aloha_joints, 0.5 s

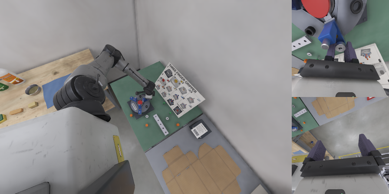R joints 13 122 6 122 127 -89 30, 318 -408 697, 0 0 -100, 0 -100 0, 94. L joints 28 64 -77 103 51 -55 -157, 330 385 114, 1 0 -100, 42 91 0, 26. Torso joints 652. Base. Head 70 66. Camera 180 56 918, 14 38 -91, 94 -34 0
[0.494, 1.122, -1.338, 1.792, 0.888, -0.967, -2.744, 0.28, 0.231, 2.135, 0.105, 2.134, 2.225, -1.558, 0.523, 1.00, 0.652, 0.000, 0.000, 0.000, 1.222, 1.151]

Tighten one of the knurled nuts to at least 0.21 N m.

[0.495, 1.120, -1.339, 1.792, 0.886, -0.973, -2.743, 0.39, 0.232, 2.134, 0.105, 2.134, 2.224, -1.558, 0.522, 1.00, 0.652, 0.000, 0.000, 0.000, 1.221, 1.151]
